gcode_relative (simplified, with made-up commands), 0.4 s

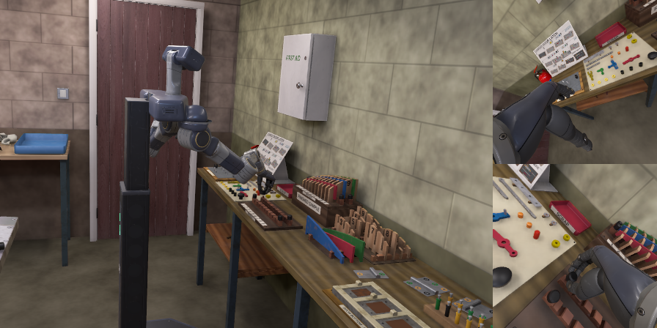R 560 215 72, 1 7 -100, 94 34 3, 14, tips 15 31 124, 23 61 125, 6 59 125, -10 42 56, -22 41 51. L 221 610 289, -1 0 -100, -97 -26 1, 96, tips 15 12 123, 21 -106 124, 4 -106 125, -13 -107 122, -28 -104 102. Base. Camera -298 -1874 710, 33 92 -22, 94 -32 7

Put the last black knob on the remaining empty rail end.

T1 G91 G1 X0.6 Y0.5 Z-3.3 A0.6 B-0.2 C0.0 S0.2
